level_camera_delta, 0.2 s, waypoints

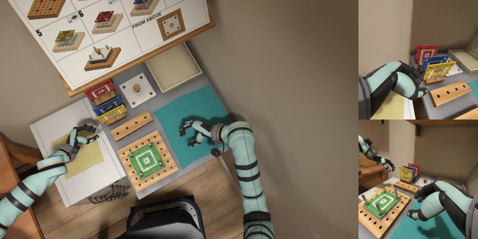R 35 1011 164, -53 77 -36, -56 0 83, 30, tips 13 18 105, 18 60 105, 4 61 105. L -289 1051 188, 72 65 24, 51 -26 -82, 16, tips 13 -25 104, 20 -54 105, 5 -53 105. Base. Camera 1147, 1 97 22, 100 -1 0

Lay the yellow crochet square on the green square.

R500500500500500500501t500500500i500500500m500500500 L483499523524505505501t500500500 B500500500
